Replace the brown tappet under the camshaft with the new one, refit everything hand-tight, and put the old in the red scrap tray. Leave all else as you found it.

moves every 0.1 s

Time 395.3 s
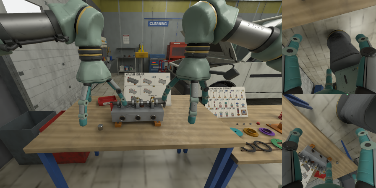C524 R534546329500600500405500467142t500418647i571541647m429541647e596514307 L462548329500600500594500533142t500582647i571459647m429459647e416506278 E481523

R499499498 L499499498
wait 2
Re501498504 Le498499504
Re502497505 L499500499e496497505
R499499499e503495506 Le494495506
Re503495507 Le493495507
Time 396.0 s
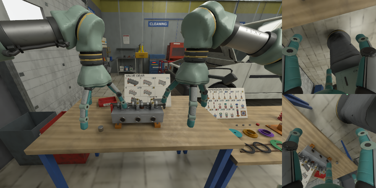C524 R534550329500600500406500467142t500418647i571541647m429541647e596516308 L462552329500600500594500533142t500582647i571459647m429459647e414509279 E481523

Re504494507 Le493493507
Re504492507 Le492492508
Re505492507 Le492491508
R500499498e505491507 Le492492509
Re504491507 Le492492508
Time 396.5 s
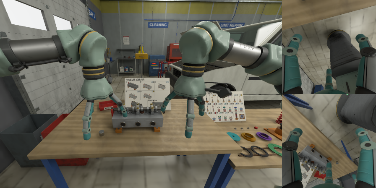C524 R534560329500600500405500467142t500418647i571541647m429541647e599522311 L462562329500600500594500533142t500582647i571459647m429459647e411514281 E481523

Re504491507 Le493492508
Re503490507 Le493491508
Re504489507 Le494491508
Re503488506 Le494491508
Re503489506 Le494492508
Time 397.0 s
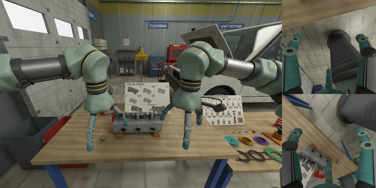C524 R534571329500600500406500467142t500418647i571541647m429541647e601529313 L462573328500600500594500533142t500582647i571459647m429459647e408521284 E481523

Re502490505 L499499498e495493507
Re502492504 Le497493506
R499498498e501493504 L500498498e498495504
Re500495503 L500498498e499496504
Le500497503
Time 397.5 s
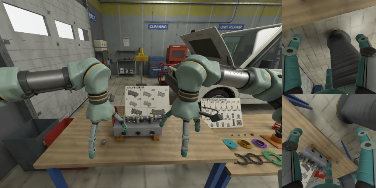C524 R534579329500600500405500467142t500418647i571541647m429541647e602533314 L462581328500600500594500533142t500582647i571459647m429459647e406526286 E481523

hold
hold
hold
hold
Rt500501500i499500500m501500500 L498498498500501500500t500499500i499501500m501501500
Rt500509500i492496500m508496500 L495501497500506500500t500491500i492505500m508505500
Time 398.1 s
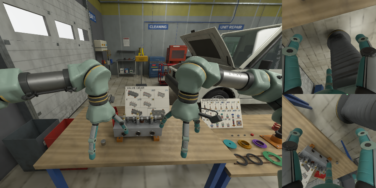C524 R534579329500600500406500467142t500419647i570541647m430541647e602533314 L462581328500600500595500532142t500581647i570460647m430460647e405526286 E481523

R498499499t500512500i490494500m510494500 L490505495500514500500t500488500i490506500m510506500
R493501499t500511500i491494500m509494500 L486508494500526500500t500489500i490505500m510505500
R484504501t500508499i491495499m509495499 L484510494500535500500t500492500i490505500m509505500
R471510503t500506500i491495500m509495500 L483510494500541500500t500494500i490505500m510505500
R458515506t500505500i491495500m509495500 L483511494500544499500t500495500i491506500m510506500
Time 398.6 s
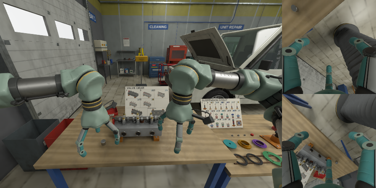C524 R528582330500600500406500467111t500435647i554531647m446531647e598533318 L456586327499600500599501488111t500565647i554469647m446469647e401527284 E481523

R445521508t500506500i490494500m510494500 L483510493500545499500t500495500i491506500m509506500
R435524510t500507500i490494500m510494500 L484510494500545499500t500493500i490506500m510506500
R430526510t500508500i490494500m510494500 L484510493501545500500t500492500i490506500m510506500
R430526510501500500500t500508500i490494500m510494500 L484510494501545500500t500492500i490506500m510506500
R436524509t500508500i490494500m510494500 L484510493501545500500t500492500i490506500m510506500
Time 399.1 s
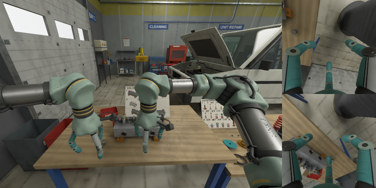C524 R501593334501600500406501467081t500446647i540523647m460523647e573535331 L449591324500600500570500428081t500555647i540477647m460477647e395529281 E481523

R444521507t500508500i490494500m510494500 L484510493500545500500t500492500i489506500m511506500
R458516505t500508500i489494500m511494500 L484510493500545500500t500491500i489506500m511506500
R471511503t500511500i489494500m511494500 L485510494500545500500t500489500i489506500m511506500
R485505502t500512500i489494500m511494500 L485510494500544501500t500488500i489506500m511506500
Rt500512500i489494500m511494500 L485510494500542501500t500488500i489506500m511506500
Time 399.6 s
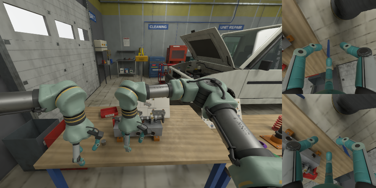C524 R486599337501600500405501467047t500461647i524514647m476514647e556539336 L443596322500600500510500400047t500539647i524486647m476486647e390530277 E481523

Rt500512500i495497500m505497500 L486510494501534500500t500487500i495503500m505503500
Rt500512500i495497500m505497500 L487509494500524500500t500487499i495503499m505503499
Rt500513500 L491506496500513500500t500487499
Rt500504498i493495497m507495497 Lt500492497i486508494m514508494
Rt500514493i479488488m521488488 Lt500498500i499501500m501501500
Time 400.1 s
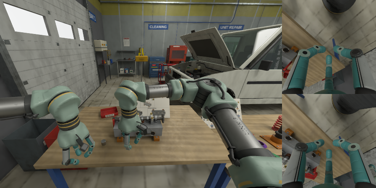C524 R486599337500600500405501467023t500477646i516509646m484509646e556539336 L438599321500600500481500402018t500521645i513492644m487492644e386532274 E481523

Rt500504499i495497498m505497498 Lt500495498i494504497m506504497
Rt500513496i488493493m512493493 L501498498500500500500t500484493i484509490m516509490
Rt500517492i483491488m517491488 Lt500501501i501499501m499499501
Rt500496502i506504503m494504503 Lt500495498i494503497m506503497
R500498498t500490505i512508506m488508506 Lt500508505i511493506m489493506
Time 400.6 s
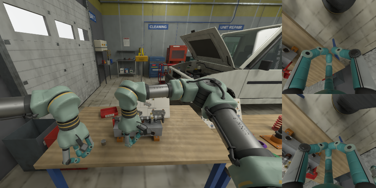C524 R486599337500600500405500467003t500487643i508503642m492503642e556539336 L438599320500600500481500402006t500515643i508496642m492496642e385532274 E481523

R500498497i512508506m488508506 L501497498
Ri507505503m493505503
R501498498t500499501
hold
hold
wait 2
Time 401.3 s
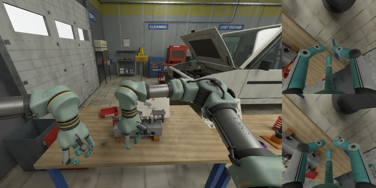C524 R486599337500600500406500467023t500480647i517510646m483510646e556539336 L438599320500600500481500402024t500520647i517490647m483490647e386531274 E481523

L500499498 B504499497
B511498493
B520497489
B527497485
B533496481
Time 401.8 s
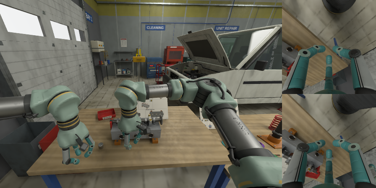C523 R485599338500600501406501467023t500480647i517510646m483510646e555539338 L438599321500600501481501402024t500520647i517490647m483490647e385532276 E481523

B539494478
B544493475
B548492473
B550492471
B551492470
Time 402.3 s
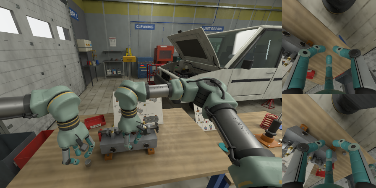C524 R486599337500600500405501467023t500480647i517510646m483510646e556539336 L438599320500600500481500402024t500520647i517490647m483490647e386531275 E481523

B551492470
B550492471
B548492472
B545493474
B540494477
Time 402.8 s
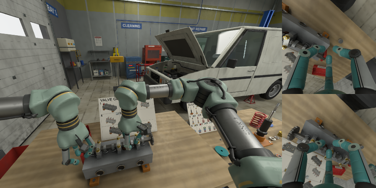C524 R486599336500600500406500467023t500480647i517510646m483510646e556539335 L439599320500600500481500402024t500520647i517490647m483490647e386531273 E481523

L501498498 B534495480
B528496484
B521497488
B513498493
hold
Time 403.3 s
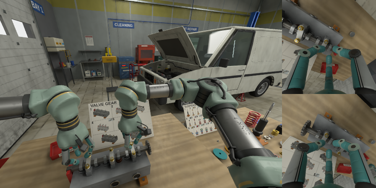C524 R486599336500600500406500467023t500480647i517510646m483510646e556539335 L439599319500600500481500402024t500520647i517490647m483490647e386531273 E481523

hold
hold
B500500500 E507509
E524532
E547562
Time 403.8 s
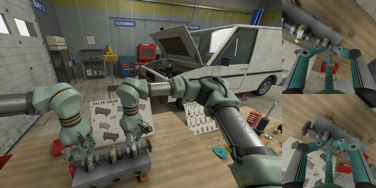C526 R489598337500600500405501470023t500480647i517510646m483510646e559538335 L441598322500600500479500402024t500520647i517490647m483490647e387531278 E483525

E564584
E567587
E551566
hold
hold
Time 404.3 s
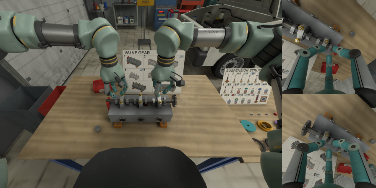C547 R520590337500600500400500498023t500480647i517510646m483510646e586530315 L470590336500600500452500412024t500520647i517490647m483490647e405522308 E499547

hold
hold
hold
hold
R500500498 L500500498
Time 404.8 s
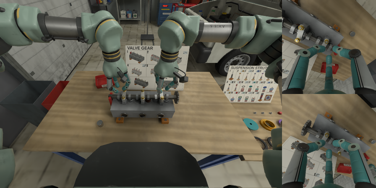C548 R521590337500600500400500500023t500480647i517510646m483510646e588530313 L471589336500600500450500413024t500520647i517490647m483490647e406522310 E500548

R502504498 L502505499
R504511497 L503512499
R506520497 L505521499500501500500
R506526497500501500500 L506527499
R505526498 L505527500
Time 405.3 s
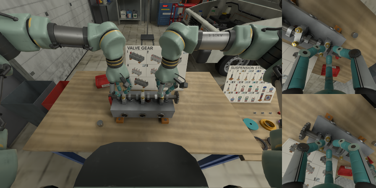C548 R523597336501600500400501500023t500480647i517510646m483510646e589534314 L473597336500600500450500414024t500520647i517490647m483490647e408526312 E500548

R503523498 L503523499
R501518498 L501518499
R500514498 L500515498
R499509498
R500504499 L500504498
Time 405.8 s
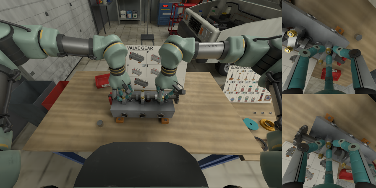C548 R524605336501600500400501500023t500480647i517510646m483510646e590539315 L474605336500600500450500414024t500520647i517490647m483490647e408531314 E500548

L500500499
hold
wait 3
L499499500
hold
hold
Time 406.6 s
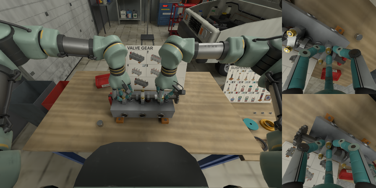C548 R524605336500600500400500500023t500480647i517510646m483510646e590539315 L473605337500600500450500414024t500520647i517490647m483490647e408531314 E500548

L500499499
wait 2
R500499499500498500500t500505500i497498501m503498501 L501499499500498500500t500494500i495503500m505503500
R500499500500496500500 L501499499500496500500
R500499500500494500500t500505500i496498500m504498500 L501499499500495500500t500494500i495503500m505503500
R499499500501493500500t500505500i495497500m505497500 L501499499500494500500t500494500i495503500m505503500
R499498499501490500500t500505500i495497500m505497500 L500499499500490500500t500495500i495503500m505503500
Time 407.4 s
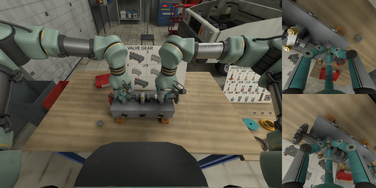C548 R524605336500600500400500495014t500486647i513508647m487508647e590539315 L474605337500600500454500411011t500513647i512493647m488493647e409532314 E500548

R500498499500485500500t500501500i495497500m505497500 L500498499501485500500t500500499i497502499m501501499
R500499499500476500500i495497499m501499499 L500499499501476500500t500493496i491505495m509505495
R500499499500467500500t500506497i495497497m507496496 L500499499500467500500t500486492i483509489m517510489
R500499499500454500500t500513494i487492491m515492491 L500499499500454500500m516510490
R500499499500444500500t500515492i484490489m517491489 L500498499500443500500i484508490
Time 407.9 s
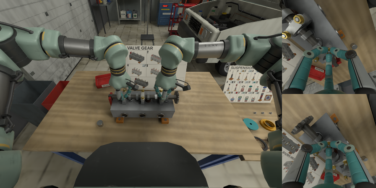C548 R524605336500600500407501463009t500487647i510507647m488506647e590537314 L474605337500600500485500401008t500512647i511495647m490494647e408533315 E500548

R499498499500437500500t500514493i485490490m517491490 L500498499500437500500
R499498499500435500500t500515492i483489489m518491489 L500498499500434500500t500486493i483509489m517511489
R499498499500435500500t500517491i481488487m520489487 L500498499500434499500t500484491i481510487m519512487
R499498499500435500500t500518490i479487485m521488486 L500498499500434499500t500483490i479511485m521513485
R499498499500435500500 L500498499500434500500
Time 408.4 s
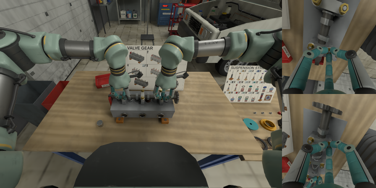C548 R524605336500600500484500401007t500488647i510506647m490506646e589533314 L474605337500600500578500437007t500512646i510495646m490494647e407537315 E500548

R499498498500434500500 L500498499500434500500e500515503
R499498499500434500500 L500498499500434500500
R499498499500434500500 L500498499501434500500
R499498499500435500500 L500498498501434500500
R499498498500435500500 L500498498500434500500
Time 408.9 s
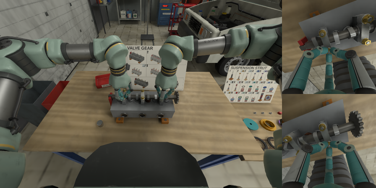C548 R524605336500600500573500432007t500489646i510506647m490506646e588530313 L474605337500600500595500531007t500511646i510494646m490494647e407543316 E500548

R499498498500434500500 L500498499500434500500
R499498498500434500500 L500498499500434500500
R499498498500434500500 L500498498500434500500
R499498498500435500500 L500498498500434500500
R499498498500435500500 L500498499500434500500e502519502
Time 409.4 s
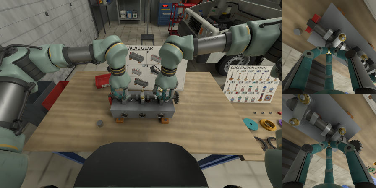C548 R524605336500600500597500523007t500489646i510506647m490506647e587527312 L474605337500600500526500596007t500511646i510495646m490494647e407549316 E500548

R500498498500435500500e496493499 L500498499500434500500
R500498498500434500500 L500498498501434500500
R499498499500434500500 L500498498501434500500t500484491m520514485
R499498499500434500500 L500498499500434500500
R499498498500435500500 L500498499500434500500
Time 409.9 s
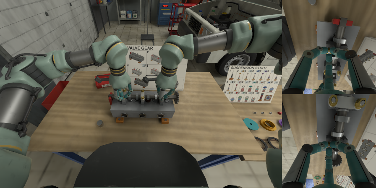C548 R524605336500600500535500594007t500489646i510506647m490506647e586524312 L474605337500600501434500575007t500511646i510495646m490494646e407556317 E500548

R499498498500435500500 L500498499500434500500
R499498499500438500500 L500498499500434500500
R499498499500456500500 L500498499500434499500
R499498499500477500500 L500498499500438499500
L500498499500456500500
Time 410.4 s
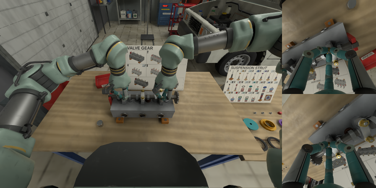C548 R524605336500600500460500592007t500489646i509506647m490506647e586522312 L474605337500600500401500486007t500512646i510495646m490494646e409564317 E500548

hold
hold
hold
Rt500517491i479486484m522487485
Rt500513493i484489489m517490489 Lt500487494i484508490m515511490
R499498498500503500500t500505498i494496497m506497497 L500498499501503500500t500496498i494503497m506504497
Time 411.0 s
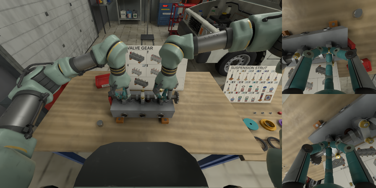C548 R524605337500600500459500591007t500488647i510506646m490506647e586522312 L474605337500600500405500467008t500512647i510495646m490495646e409565317 E500548

R500498498500507500500t500499500i501501500m499501500 L500498499501507500500t500501500i501500500m499500500
R500498498500516500500t500498500i502501500m498501500 L500498499500515500500t500502500i502499500m498499500
R500498499500526500500t500497500i503502500m498501500 L499498499500526500500t500503500i503498500m497498500
R500499499500542500500t500496499i503502499m497501499 L499498499500542500500t500503499i503498499m497497499
R500499499500556500500t500496500i504502500m496502500 L500499498500556500500t500504500i504497500m496497500
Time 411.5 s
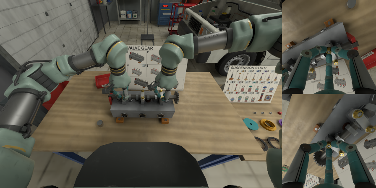C548 R524604336500600500495500600016t500484647i513508646m486508647e586523312 L474605337500600500400500504016t500516646i514493646m486492646e409562317 E500548

R500499498500565500500t500497500m497502500 L500499498500564500500
R500499499500568500500m498501500 L500499498500568500500t500501500i502499500
R500499499500569500500e500504502 L500498499500569500500
R500499499500569500500 L500499499500569500500
R500499498500569500500 L500499499500569500500
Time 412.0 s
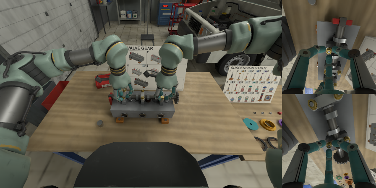C548 R524604336500600500582500557021t500482647i515509647m484509647e587525312 L474605337500600500451500587021t500518646i516491646m484491647e407554317 E500548

R500499498500569500500 L500499499500569500500
R500499498501570500500 L500498499501569500500
R500499499501570500500 L500498499501569500500
R500499499500569500500 L500498499501569500500
R500499499500569500500 L500499498500569500500
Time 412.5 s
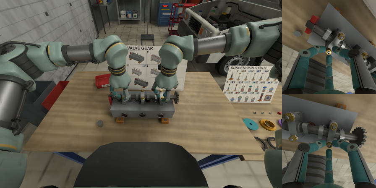C548 R524605336500600500591500458021t500482647i515509647m484509647e588528313 L474605337500600501550499586021t500518646i516491646m484491647e407546316 E500548

R500498499500569500500 L500499498500569500500
R500499498500569500500 L500499498500569500500
R500499499500569500500 L499498499500569500500
R500499499500569500500e500508502 L499498499500569500500
R500499499501570500500 L500498499500569500500
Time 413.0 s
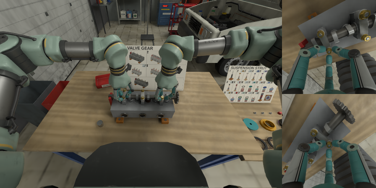C548 R524604336500600500510500400021t500482647i515509647m484509647e589532313 L474605337500600500600500501021t500518646i516491646m484491647e407539315 E500548

R500499499501570500500 L500499499500569500500
R500498498500569500500 L500499499501569500500
R500498499500569500500 L500499499501569500500
R500499499500569500500 L500499498500569500500
R500499499500569500500 L500499499500570501500
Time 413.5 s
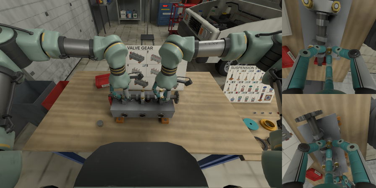C548 R524604337500600500419500441021t500482647i515509647m484509647e590535314 L474605337500600500551500414021t500518646i516491646m484491647e408534315 E500548

R500499499500569500500 L500498499500569501500
R500499498500566500500 L500498499500566500500
R500499498500547500500 L500498499500546500500
L500499499500524500500
hold
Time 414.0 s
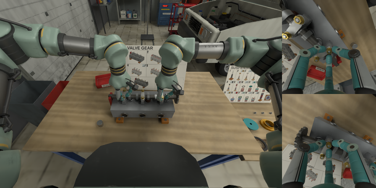C548 R524604336500600500400500510021t500482647i515509647m484509647e590540315 L474604337500600500482500402021t500518646i516491646m484491647e409530314 E500548

hold
hold
R499499499500504500500t500505500i496498500m504498500 L499499498500503500500t500496500i497501500m504502500
R499499499501507500500i496497500 L499499498500505500500t500495500i496502500m505502500
R499499499501500500500t500506500i495497500m505497500 L499499499500497500500t500495500m505502500
R500499499500486500500t500506500i495497500m505497500 L500499499500485500500t500495500i496502500m505503500
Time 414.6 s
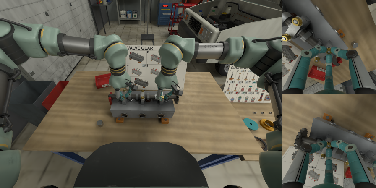C548 R524604336500600500401500514012t500486647i512507647m487507647e590540315 L474605337500600500479500402013t500514647i513493646m488493647e409530314 E500548

R500499499500468500500t500501500i495497500m505497500e498492499 L500499499500468500500t500497500i496502500m505503500e499510503
R500499499500455500500t500503499i498499499m502499499 L500499499500455499500t500500499i496502500m501501499
R500499499500444500500t500506497i494496496m507496496 L500499499500444499500t500497498i497501498m504503497
R500500499500438500500t500511495i490493493m511494493 L500499499500438500500t500492496i493504495m509506494
R500499499500435500500t500512494i487492492m513493492 L500499499500435500500t500489495i489506493m513509492
